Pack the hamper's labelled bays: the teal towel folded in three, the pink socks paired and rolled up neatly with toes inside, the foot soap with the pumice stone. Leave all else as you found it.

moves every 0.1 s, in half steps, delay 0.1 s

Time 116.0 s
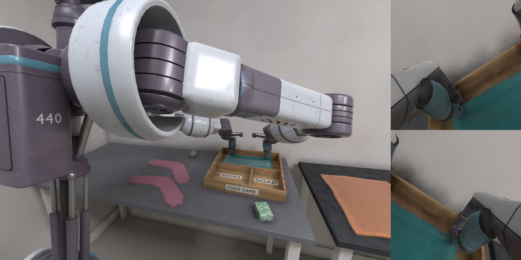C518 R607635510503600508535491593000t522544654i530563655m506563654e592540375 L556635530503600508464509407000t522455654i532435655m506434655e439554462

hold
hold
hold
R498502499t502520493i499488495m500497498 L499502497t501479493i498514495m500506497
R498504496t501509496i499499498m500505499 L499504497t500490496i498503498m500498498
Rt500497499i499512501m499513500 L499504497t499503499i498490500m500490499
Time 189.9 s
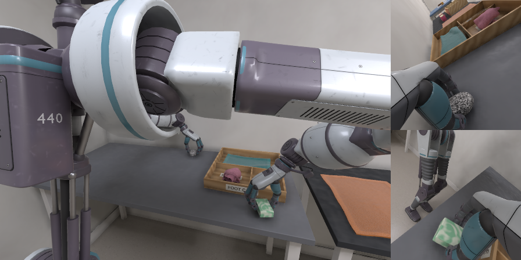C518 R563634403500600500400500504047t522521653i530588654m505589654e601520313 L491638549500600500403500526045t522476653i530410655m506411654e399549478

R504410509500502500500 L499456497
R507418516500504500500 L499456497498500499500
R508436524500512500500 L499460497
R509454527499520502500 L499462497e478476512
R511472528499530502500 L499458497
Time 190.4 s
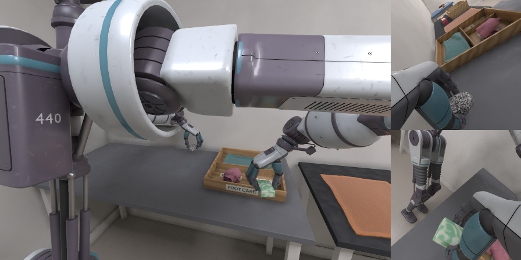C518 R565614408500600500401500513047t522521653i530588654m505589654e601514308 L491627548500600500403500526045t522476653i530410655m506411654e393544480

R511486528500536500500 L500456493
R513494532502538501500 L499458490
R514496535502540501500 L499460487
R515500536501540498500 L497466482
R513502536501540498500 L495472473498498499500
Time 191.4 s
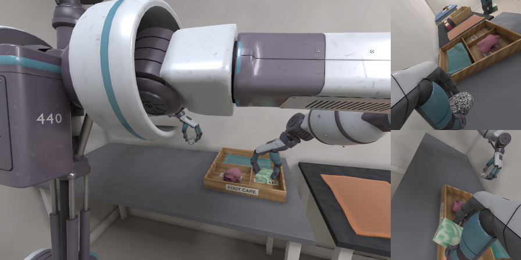C518 R572613426500600499433500574047t522521653i530588654m505589654e601513307 L490611534502600500402502521045t522476653i530410655m506411654e372536483

R515502540503538499500 L493496451499494497500e455494496
R513502539501540498500 L493498451499496497500e458492495
R513502539501540498500 L495496452498496496500e463492496
R514502537501538498500 L493500451498494496500
R516502538501538498500 L494500449499494497500
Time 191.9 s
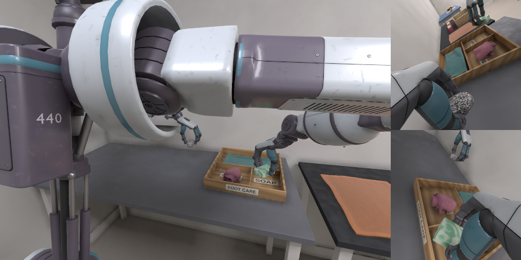C518 R576614437500600499466500594047t522521653i530588654m505589654e601516310 L488611520505600500401504515045t522476653i530410655m506411654e361534482

R515502540501540498500 L493496451499494497500
R513502539501540498500e503510521 L494496449
R516502538501540498500e504508524 L493498451497496498500
R515502540501540498500 L494498449498494496500
R513504539501540498500 L493498451499494497500e472486496
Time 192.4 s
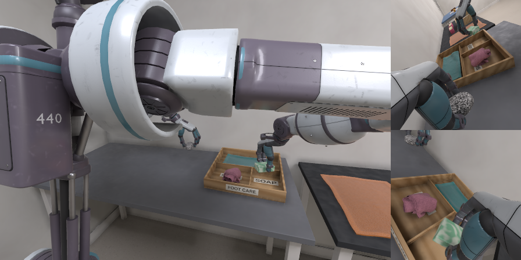C518 R580615447499600499498501600047t522521653i530588654m505589654e602519316 L486610508506600499401506510045t522476653i530410655m506411654e353533480

R513502539501538498500 L494496449499496497500
R516500538501538498500 L493496451499496497500
R514502537501538498500 L493500451498494499500
R511504531499532497500 L495500459498496499500
R510502522499524497500 L496496472499498497500
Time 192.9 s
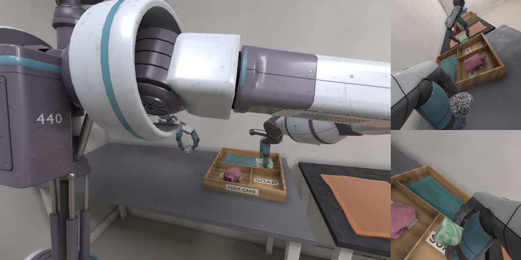C518 R584615457499600500533501595047t522521653i530588654m505589654e602525324 L485609495508600500401508506045t522476653i530410655m506411654e347531479

R504500512 L498498485
R501500503501504498500
hold
R500500500
R500506500t500519497
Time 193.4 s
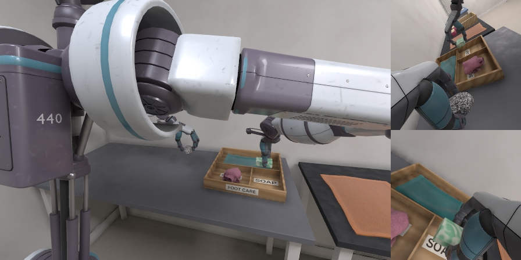C518 R584615458500600500536500593047t522521653i530588654m505589654e602526326 L485609494509600500401509506045t522476653i530410655m506411654e346531478

R499542502t500520496i499487497m501493498
R499580502 L500500500500498500500
R497588501
R500572500
R500562500
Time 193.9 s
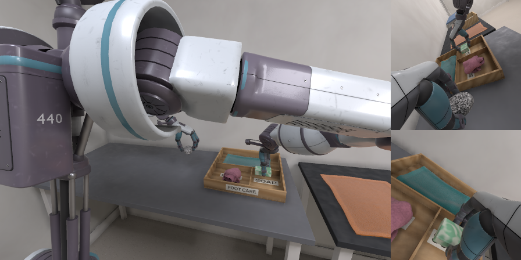C518 R584632458500600500536500593046t521522653i529588654m506589654e601533330 L485609494509600500401509505045t522476653i530410655m506411654e346531478

R501558498
R500536500
hold
hold
hold
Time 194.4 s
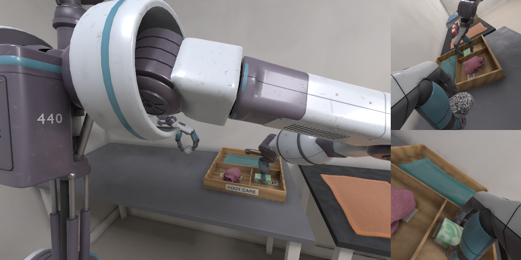C518 R584640458500600500536500593046t521522653i529588654m506589654e600537331 L485609494509600500401509505045t522476653i530410655m506411654e346531478

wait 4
R498498499
hold
Rt502520497
hold
R501500498t501510499i500493499m500496499 Lt501482497i499513497m501506498
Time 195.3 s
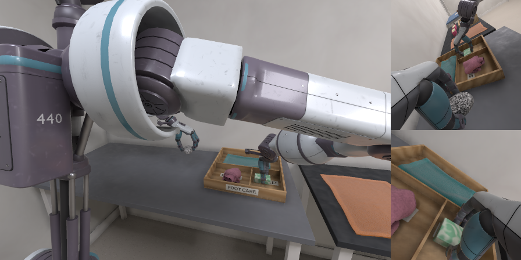C518 R583640458500600500536500593046t521521653i529588654m506589654e600537331 L485609494509600500401509505045t522476653i530410655m506411654e346531478

R499500497t499500500i500499500m500500501
R498500496i500501500m500501500
R499498494t500500499 Lt501481496
R500480496t500500499i500501500m500501500
R499446497t500499500i500501500m500501500
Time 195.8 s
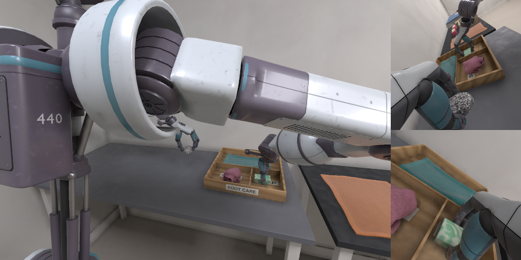C518 R583639457500600500536500593051t521519653i530590655m506591655e600536330 L485609494509600500401509505045t522476653i530410655m506411654e346531478

R498420499t500496501i500505500m500505500
R499414497i500509500m500508500e508458484
R510420488500500500500t501500500i500505500m500504500 L516502489e517494506
R530426474501504498500t501499500i500505500m500504500 L549504471499498502500e544494513
R551438456504508498500 L576502458501496503500e567500518
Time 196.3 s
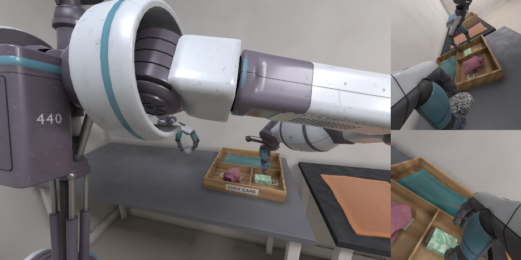C518 R585619455501600501536499593060t521516653i530597655m506597655e602525323 L487609492509600499401509505045t521476653i530410655m506411654e350530480

R563456440506508499500t500498500i500503500m500504500 L584506449501494503500e572508517
R570464433506508499500i500502500 L584504449502494501500e574510513
R572462434507510497500t500498500i500503500m500503500 L580502451502494501500e574512511
R569462435507510497500 L577504452500496500500e576516507
R569466435507510497500t500498500i500503500m500503500 L580508451500496500500e576522503
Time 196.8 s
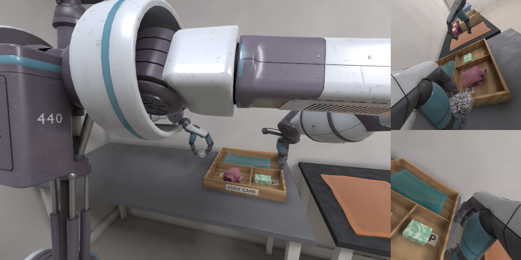C518 R602608440504600506544493590067t521514653i530602655m506602655e600511305 L509611480507600500400507500045t521476653i530410655m506411654e370533483

R571462436507510497500t500498500 L582502452500494500500e578520499
R572466434505510496500t500497500i500502500m500503500 L583504450500494500500e579522498
R572466434505508496500i500502500 L580506451502496501500e581522494
R572464434507508497500t500497500i500503500m500502500 L580504451502496501500e584522491
R571462436507510497500t500497500m500502500 L580502451502494501500e583518488
